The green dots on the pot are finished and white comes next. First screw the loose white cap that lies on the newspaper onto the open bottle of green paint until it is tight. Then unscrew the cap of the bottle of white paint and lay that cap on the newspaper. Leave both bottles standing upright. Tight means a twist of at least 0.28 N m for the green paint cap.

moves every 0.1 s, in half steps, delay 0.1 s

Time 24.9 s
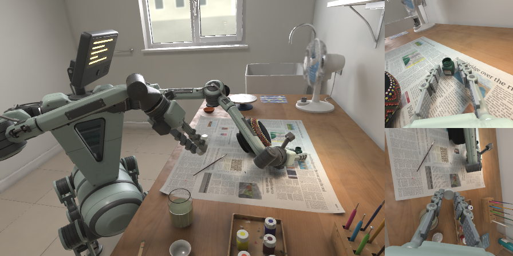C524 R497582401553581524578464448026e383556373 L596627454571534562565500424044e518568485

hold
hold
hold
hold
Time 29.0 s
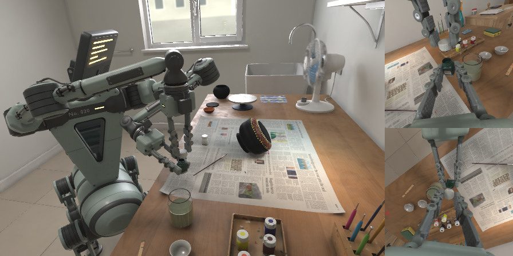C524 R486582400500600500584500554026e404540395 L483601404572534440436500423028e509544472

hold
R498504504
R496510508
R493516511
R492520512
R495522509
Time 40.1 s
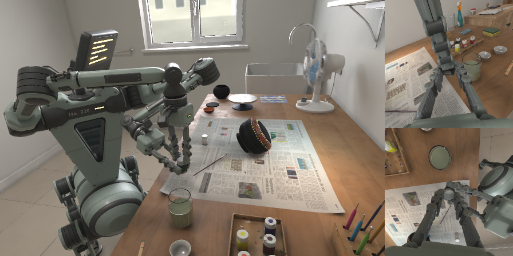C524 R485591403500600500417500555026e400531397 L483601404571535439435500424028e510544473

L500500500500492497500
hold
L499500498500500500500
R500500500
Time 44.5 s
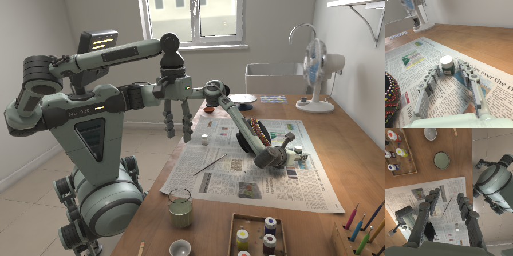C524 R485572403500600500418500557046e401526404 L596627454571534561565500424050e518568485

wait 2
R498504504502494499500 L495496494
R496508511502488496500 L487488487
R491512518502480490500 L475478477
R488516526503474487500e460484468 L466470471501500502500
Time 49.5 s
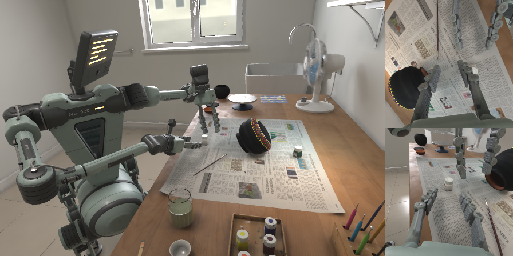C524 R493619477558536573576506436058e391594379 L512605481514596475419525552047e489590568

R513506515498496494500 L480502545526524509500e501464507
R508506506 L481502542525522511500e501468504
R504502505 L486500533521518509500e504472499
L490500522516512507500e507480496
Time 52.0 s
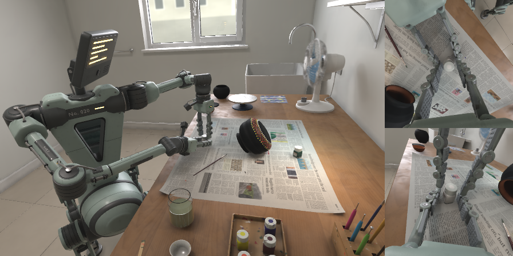C524 R505627492558534574579500439044e403602393 L506617494500600500433500575040e484573574

hold
hold
R501500502
hold
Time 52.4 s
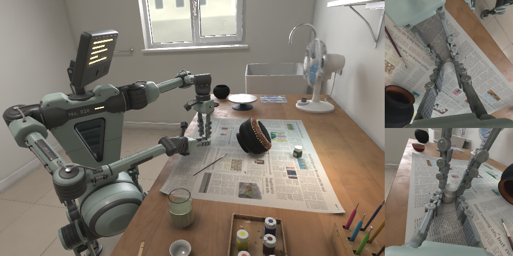C524 R505627492558534574579500439029e403602393 L506617494500600500433500575027e484573574

hold
hold
L500500500500484500500
L500500500500464500500
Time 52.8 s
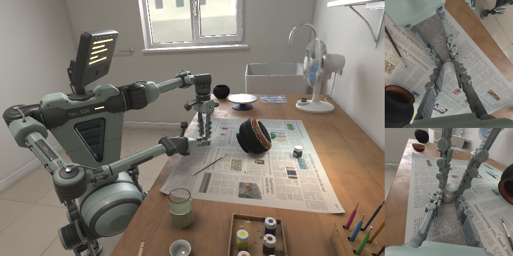C524 R505627492558534574579500439029e403602393 L506617494500600500432500574026e484573574

L502500499500434500500
L502500499500406500500e500494500
L502500499500394500500
L502500499500394500500e500500503
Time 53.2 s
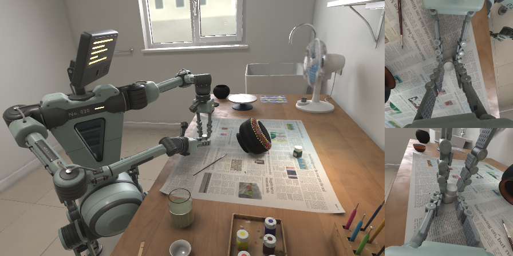C524 R505627492557534575579501439029e403603394 L506617494500600500404500528026e484571574

L500500500500398500500
L500500500500398500500
L500500500500396500500e497492503
L500500500500398500500
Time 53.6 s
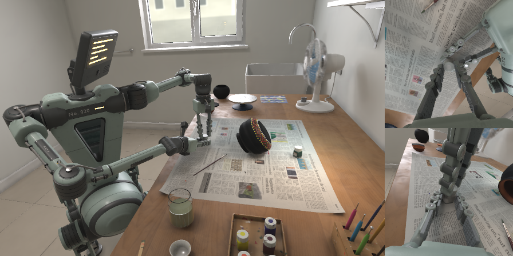C524 R505627492558534574579500439029e403602393 L506617494500600500412500452026e484570574

L500500500500398500500e498498501
L500500500500398500500
L502500499500398500500
L502500499500398500500e500496500
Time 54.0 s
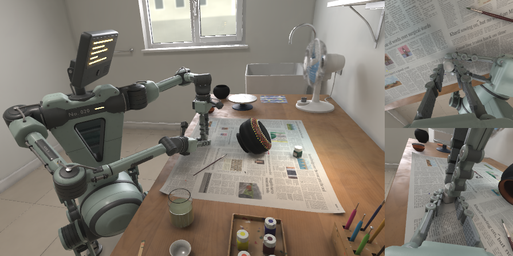C524 R505627492558534574579500439029e403602393 L506617494500600500463500407026e484569575

L500500500500398500500
L500500500499398498500
L500500500499398498500e496494501
L500500500500398500500
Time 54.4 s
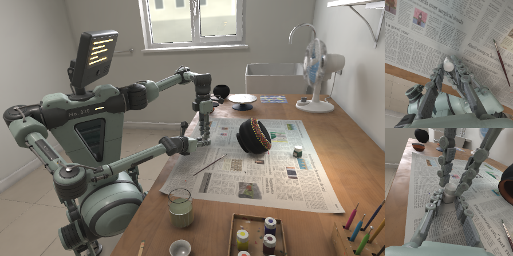C524 R505627492558534574579500439029e403602393 L506617494500600500548500412026e483567575

L502500499500396500500e500494500
L500500500500400500500
L500500500500414500500e498498501
L500500500500434500500
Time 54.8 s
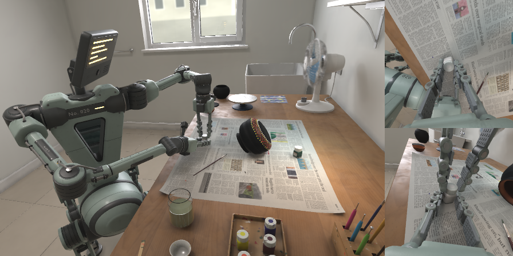C524 R505627492558534574579500439029e403602393 L506617494500600500595500469026e483565575

L502500499499462498500
hold
L500500500
hold
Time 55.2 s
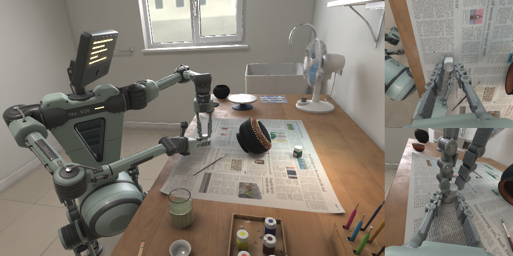C524 R505627492558534574579500439029e403602393 L506617494500600500600500493026e483565575

L500500500500500500514
hold
hold
hold
hold
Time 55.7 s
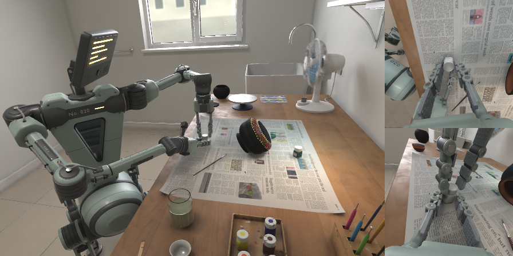C524 R505627492558534574579500439029e403602393 L506617494500600500600500493036e483565575

hold
L500500500500504500500
L500500500500528500500
L500500500500554500500
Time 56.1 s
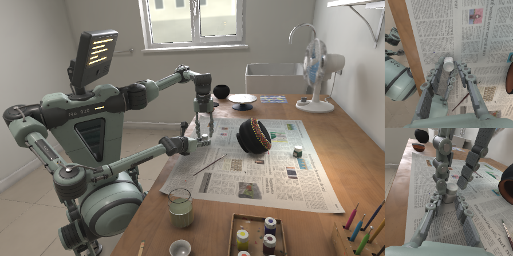C524 R505627492558534574579500439029e403602393 L506617494500600500599500489040e483565575

L500500500500578500500e501510502
L500500500500596500500
L500500500500602500500
L500500500500604500500e501508502
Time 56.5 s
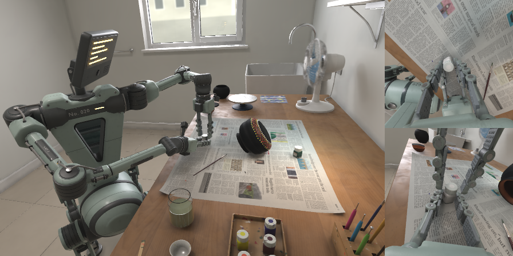C524 R505627492558534574579500439029e403602393 L506617494500600500573500432040e483566575

L500500500498604501500
L500500500498604501500e502508499
L500500500499604498500
L500500500499604498500e502512499
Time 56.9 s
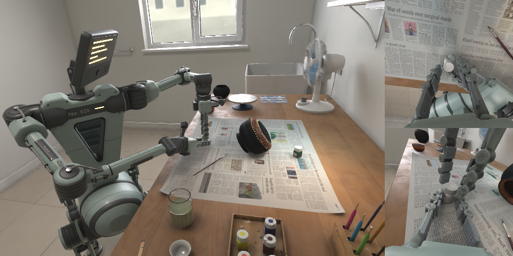C524 R505627492558534574579500439029e403602393 L506617494500600500503500400040e484568575

L500500500500604500500
L500500500500604500500
L500500500500602500500e501506502
L500500500500604500500
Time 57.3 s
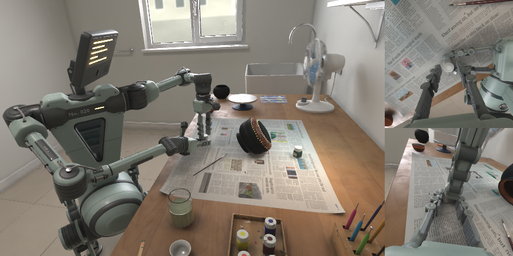C524 R505627492558534574579500439029e403602393 L506617494500600500430500428040e484569575

L500500500499604498500
L500500500499604498500e500508500
L500500500500604500500
L500500500500604500500e503508497
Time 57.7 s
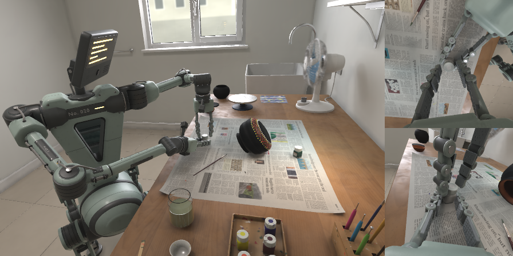C524 R505627492558534574579500439029e403602393 L506617494500600500400500500040e484571575

L500500500500604500500
L500500500500602500500
L500500500500602500500e503506500
L500500500500600500500
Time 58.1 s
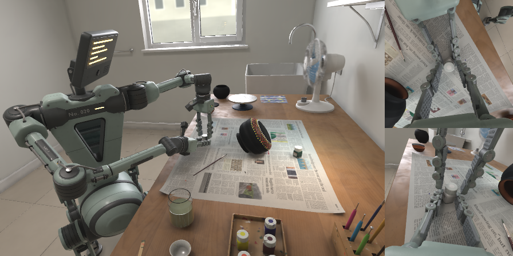C524 R505627492558534574579500439029e403602393 L506617494500600500429500571040e484572574

L500500500500584500500
Re498500501 L500500500500562500476e502506499
L500500500500542500500
L500500500500526500500
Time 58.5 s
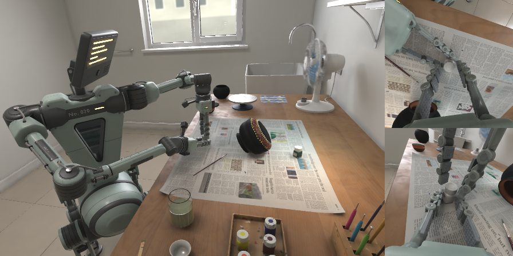C524 R505626492558534574579500439029e403602393 L506617494500600500479500598040e485573574

L500500500500514500500
hold
hold
hold
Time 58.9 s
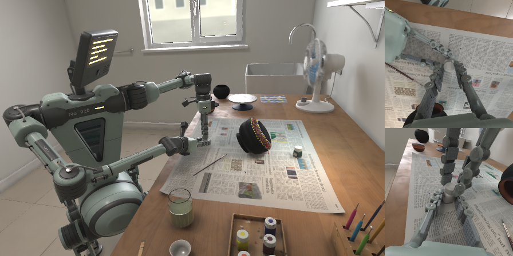C524 R505627492558534574579500439029e403602393 L506617494500600500489500599027e485573574

hold
hold
L500500500500472500500
L500500500500442500500
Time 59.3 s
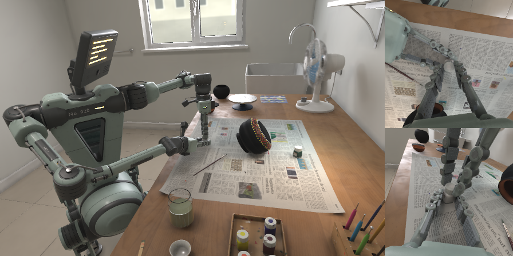C524 R505627492558534574579500439029e403602394 L506617494500600500486500599026e485573574

L500500500500420500500e500500497
L500500500500406500500
L500500500500400500500
L500500500500398500500e500496500
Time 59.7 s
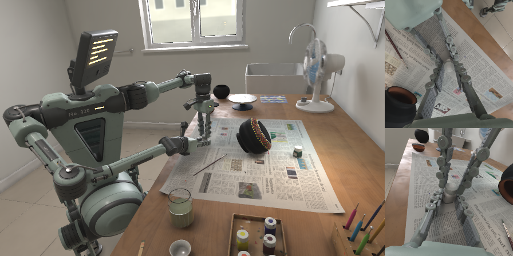C524 R505627492558534574579500439029e403602393 L506617494500600500436500577026e484572574

L500500500500400500500
L500500500500400500500
L500500500498398501500e499496498
L500500500498398501500
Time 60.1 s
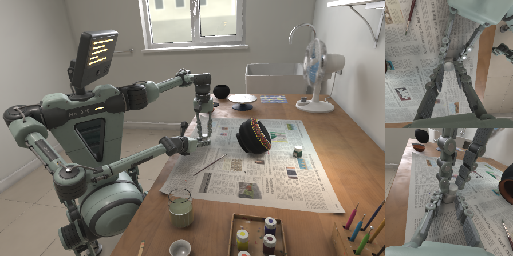C524 R505627492558534574579500439029e403602393 L506617494500600500400500501026e484571574

L500500500500398500500
L500500500500398500500e500498500
L500500500498398501500
L502500499498398501500
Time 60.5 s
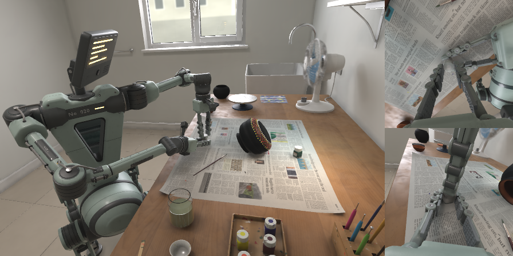C524 R505627492558534574579500439029e403602393 L506616494500600500428500430026e484570574

L500500500500398500500e500494497
L500500500500398500500
L500500500500398500500
L500500500500398500500e498498501
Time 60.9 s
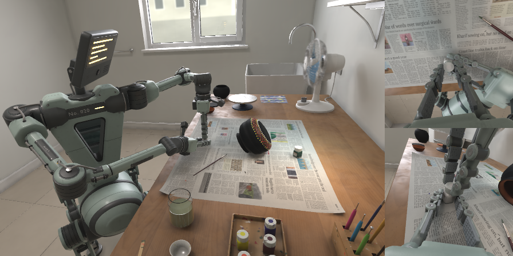C524 R505627492558534574579500439029e403602393 L506616494500600500498500400026e484568575

L500500500500398500500
L500500500500400500500
L500500500500400500500e497494503
L500500500499400498500
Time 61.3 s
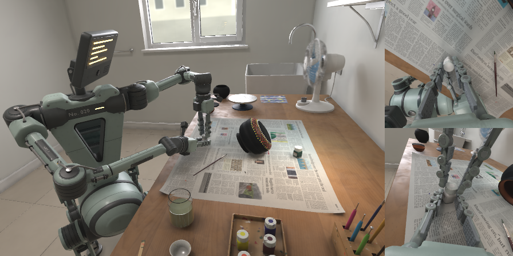C524 R505627492558534574579500439029e403602393 L506616494500600500568501427026e483567575

L502500499500414500500
L500500500500434500500
L500498500500462500500
L500494500
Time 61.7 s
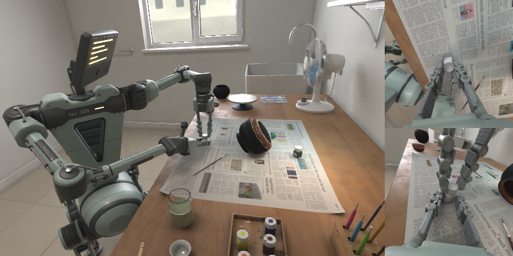C524 R505627492558534574579500439029e403602393 L506616494500600500597500477026e483565575

L500494500
L499494498e503508500
hold
L500498500
